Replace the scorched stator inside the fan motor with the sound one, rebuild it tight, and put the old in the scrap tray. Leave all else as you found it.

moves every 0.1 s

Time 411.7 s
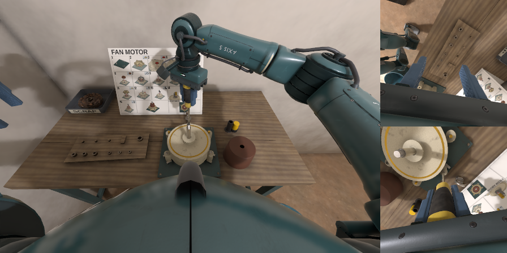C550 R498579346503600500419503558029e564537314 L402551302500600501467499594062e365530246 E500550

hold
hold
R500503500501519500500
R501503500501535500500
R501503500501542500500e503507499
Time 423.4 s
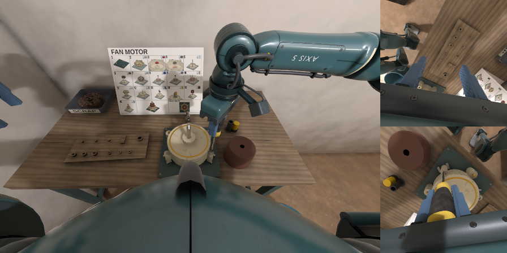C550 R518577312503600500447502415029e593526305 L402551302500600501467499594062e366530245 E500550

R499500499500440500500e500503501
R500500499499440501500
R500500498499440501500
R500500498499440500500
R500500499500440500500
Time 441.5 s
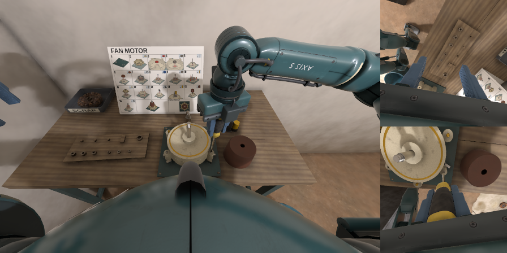C550 R518578311503600500597497525029e593533306 L402550302500600501467499594062e366529246 E500550

R500503500500561499500
R500503500501561499500
R500503501501561499500
R500503501500561499500
R500503501500561500500
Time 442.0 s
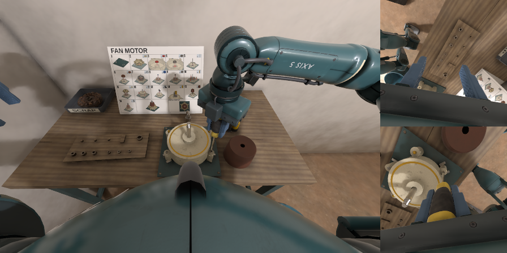C550 R518578311502600500568498426029e593531306 L402550302500600501467499594062e366529246 E500550

R501503501501561499500e502493499
R501503501501561499500
R501503502501561499500
R501503502500561499500
R501503502500561499500
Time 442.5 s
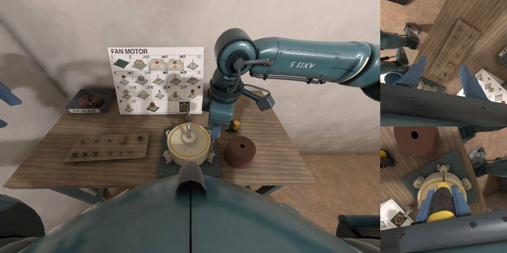C550 R518579312502600500467500406029e593529305 L402551302500600501467499594062e366530246 E500550

R501503501501561499500
R502503501501562499500
R502503501501562499500
R502503501501561499500e501493499
R502503501501561499500
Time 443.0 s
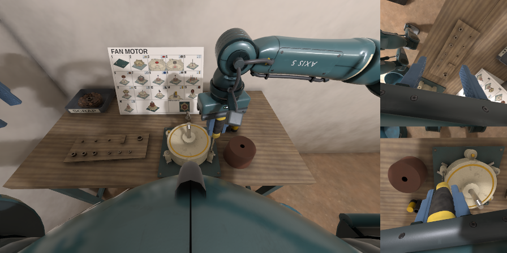C550 R519579312502600500401502485029e593527305 L402551302500600501467499594062e366530246 E500550

R502503501501561499500
R502503501500561499500
R502503500500561499500
R501503500501557498500
R501503500501537498500
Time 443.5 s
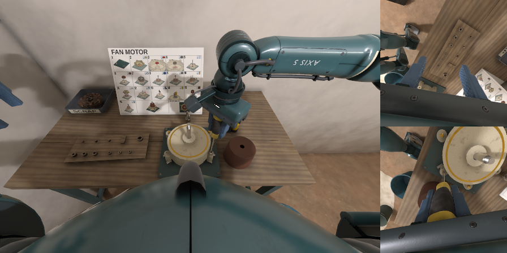C550 R519579312502600500432502573029e594525304 L402552302500600501467499594062e366530246 E500550

R501503501500516499500
Re501497499
hold
hold
R501499500
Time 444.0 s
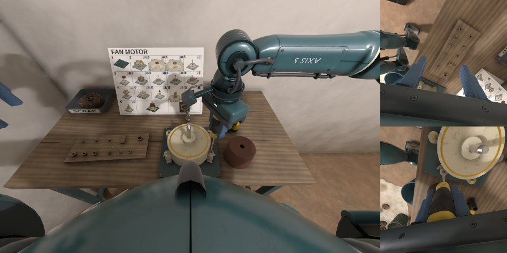C550 R519579312503600500450502587029e594524304 L402551302500600501467499594062e366530246 E500550

R502495500501496499500
R501495501501476500500
R500497501500454500500
R499500501499443500500
R499500500500440500500
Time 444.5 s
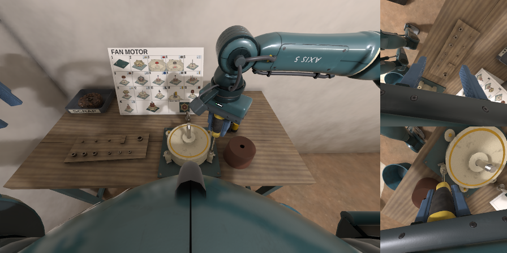C550 R519578312503600500418502557029e593525304 L402551302500600501467499594062e366530246 E500550

R499500500500440501500
R499500500500440501500e498505501
R499499500500440500500
R499500499500440500500
R499500499499440500500
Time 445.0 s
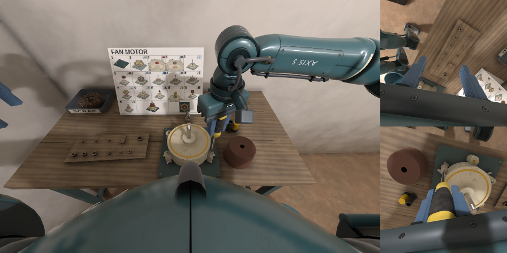C550 R519578312503600501411503455029e593528305 L402551302500600501467499594062e366530246 E500550

R499500500499440500500e499502501
R499500500500440500500
R500500499500440501500
R500500498499440501500
R500500499499440500500
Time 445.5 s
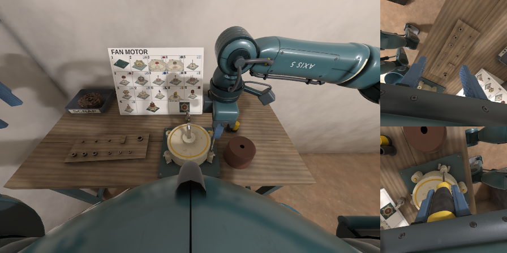C550 R518578311502600500509500400029e593531305 L402551302500600501467499594062e366530246 E500550

R500500499500440500500
R500500499500440500500
R501499499499440500500e501501500
R500500500499440500500
R500500500499440501500
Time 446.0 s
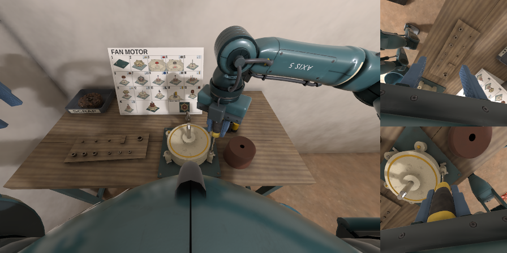C550 R518578311503600500592497461029e592533306 L402551302500600501467499594062e366530246 E500550

R501500499500440501500
R501500500500440500500
R501500500500443500500
R500502500500463500500
R500504500500486500500
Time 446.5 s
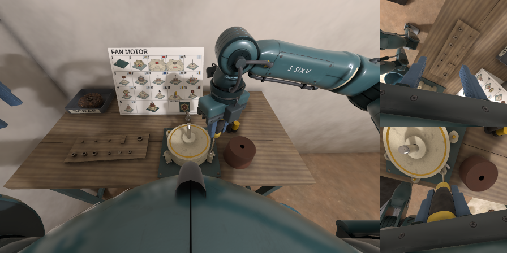C550 R519578311503600500585498553029e592536306 L402551302500600501467499594062e366530246 E500550

R500504500
R500504500500504500500
R500503500500524499500
R500503500500546499500e499494500
R500503500500558499500
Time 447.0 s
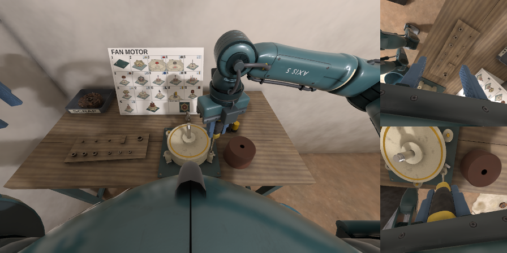C550 R518579311503600500594497535029e592536306 L402551302500600501467499594062e366530246 E500550

R500503500500561499500
R500503501501561499500
R500503501501561499500
R501503501501561499500
R501503501501561499500
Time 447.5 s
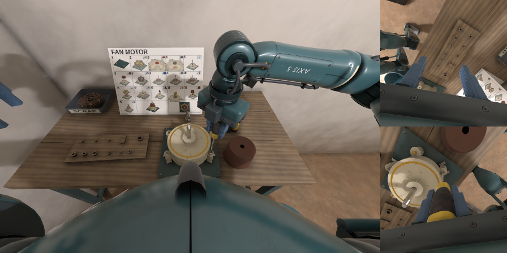C550 R518579311502600500568498426029e592534306 L402551302500600501467499594062e366530246 E500550

R501503501501561499500
R501503502500561499500
R501503502500561499500e502493499
R501503502501562499500
R501503501501562499500
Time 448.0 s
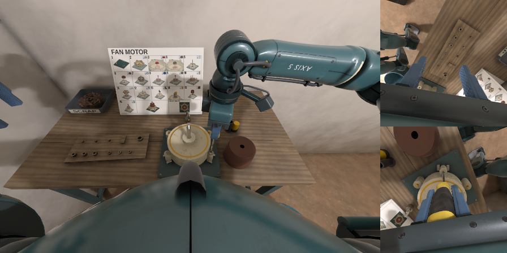C550 R518579312502600500467500406029e593531305 L402551302500600501467499594062e366530246 E500550

R502503501501561499500
R502503501501561499500
R502503501501561499500
R502503501501561499500
R502503501500561499500
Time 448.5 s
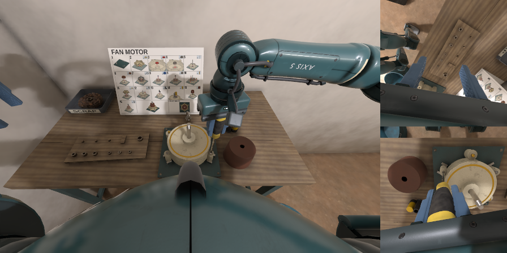C550 R519579312502600500401502485029e593530305 L402551302500600501467499594062e366530246 E500550

R502503501500561499500
R502503500500561498500
R502503500501562498500e501492499
R502503500501558498500
R502503500500537499500
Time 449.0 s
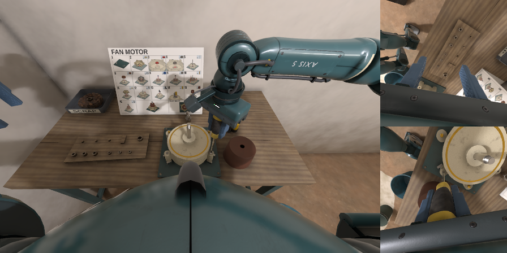C550 R519579312502600500432502573029e594527305 L402551302500600501467499594062e366530246 E500550

R502503501500515499500
hold
hold
R501499500
R501495500501496499500
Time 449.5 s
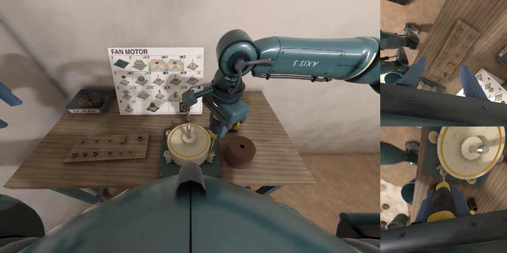C550 R519579312502600500450501587029e594527304 L402551302500600501467499594062e366530246 E500550

R501495500501476499500
R500497501500454500500
R499500501499443500500
R499500501500441500500
R499500500500440500500
